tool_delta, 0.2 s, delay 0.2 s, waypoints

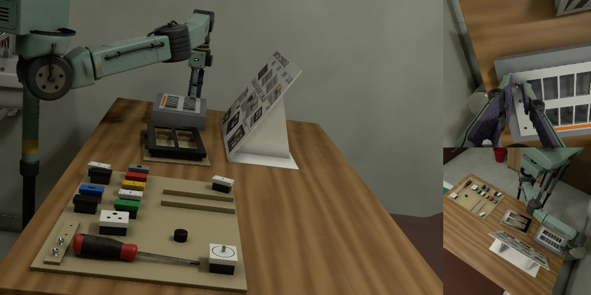R -41 385 1859, 0 100 0, -14 0 -99, 15. Base. Camera 454, 4 29 96, 99 -14 0

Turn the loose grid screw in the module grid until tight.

R500502500500500478485 B499500500
